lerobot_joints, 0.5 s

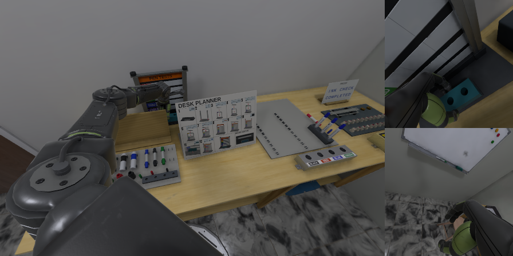R joints 95 69 -61 66 41 -104 56, 458 -656 415, -1 -1 -100, 23 -97 1, 46, tips 15 16 124, 24 77 126, 7 77 126, -10 40 66, -22 39 60. L joints 70 54 -91 49 74 -58 50, 535 539 54, -24 -19 -95, -62 -72 30, 36, tips 15 -21 124, 23 -72 125, 6 -72 125, -10 -43 56, -22 -42 51. Torso joints 467. Base. Head 34 48. Camera 89 44 654, 55 38 -74, 56 -83 0
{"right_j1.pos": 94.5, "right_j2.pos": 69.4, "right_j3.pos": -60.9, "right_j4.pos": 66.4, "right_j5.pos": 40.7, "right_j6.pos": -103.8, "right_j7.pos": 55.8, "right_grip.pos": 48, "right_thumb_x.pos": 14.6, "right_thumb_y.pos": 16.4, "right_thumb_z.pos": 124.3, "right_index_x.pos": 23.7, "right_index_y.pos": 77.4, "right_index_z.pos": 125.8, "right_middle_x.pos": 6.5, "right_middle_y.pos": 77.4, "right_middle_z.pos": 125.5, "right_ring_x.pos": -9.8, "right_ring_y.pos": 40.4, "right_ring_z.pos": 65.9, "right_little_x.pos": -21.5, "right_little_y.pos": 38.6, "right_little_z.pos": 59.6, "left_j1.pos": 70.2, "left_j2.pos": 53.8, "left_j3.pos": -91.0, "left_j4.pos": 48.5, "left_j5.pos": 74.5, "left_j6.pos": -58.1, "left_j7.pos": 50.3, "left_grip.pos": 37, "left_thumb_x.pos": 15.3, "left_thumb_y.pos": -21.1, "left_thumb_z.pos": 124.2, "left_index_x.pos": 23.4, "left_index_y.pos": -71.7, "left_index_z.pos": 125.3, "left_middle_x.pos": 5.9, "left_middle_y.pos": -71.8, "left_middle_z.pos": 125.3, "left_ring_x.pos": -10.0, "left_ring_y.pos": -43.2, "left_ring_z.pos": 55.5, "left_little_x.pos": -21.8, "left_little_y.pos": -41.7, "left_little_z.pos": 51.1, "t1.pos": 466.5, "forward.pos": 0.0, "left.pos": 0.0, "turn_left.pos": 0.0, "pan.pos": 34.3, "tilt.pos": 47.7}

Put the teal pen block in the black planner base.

{"right_j1.pos": 94.5, "right_j2.pos": 69.3, "right_j3.pos": -60.9, "right_j4.pos": 66.4, "right_j5.pos": 40.6, "right_j6.pos": -103.8, "right_j7.pos": 55.8, "right_grip.pos": 48, "right_thumb_x.pos": 14.8, "right_thumb_y.pos": 16.6, "right_thumb_z.pos": 124.3, "right_index_x.pos": 23.7, "right_index_y.pos": 77.3, "right_index_z.pos": 125.8, "right_middle_x.pos": 6.3, "right_middle_y.pos": 77.1, "right_middle_z.pos": 125.6, "right_ring_x.pos": -9.8, "right_ring_y.pos": 40.4, "right_ring_z.pos": 65.9, "right_little_x.pos": -21.4, "right_little_y.pos": 38.6, "right_little_z.pos": 59.7, "left_j1.pos": 68.9, "left_j2.pos": 55.9, "left_j3.pos": -90.5, "left_j4.pos": 51.3, "left_j5.pos": 73.4, "left_j6.pos": -54.5, "left_j7.pos": 52.6, "left_grip.pos": 21, "left_thumb_x.pos": 17.3, "left_thumb_y.pos": -42.2, "left_thumb_z.pos": 119.1, "left_index_x.pos": 22.3, "left_index_y.pos": -60.4, "left_index_z.pos": 123.3, "left_middle_x.pos": 6.3, "left_middle_y.pos": -60.6, "left_middle_z.pos": 122.1, "left_ring_x.pos": -10.1, "left_ring_y.pos": -43.5, "left_ring_z.pos": 55.2, "left_little_x.pos": -21.4, "left_little_y.pos": -41.6, "left_little_z.pos": 51.1, "t1.pos": 466.5, "forward.pos": 0.2, "left.pos": -0.1, "turn_left.pos": 0.0, "pan.pos": 34.3, "tilt.pos": 47.7}
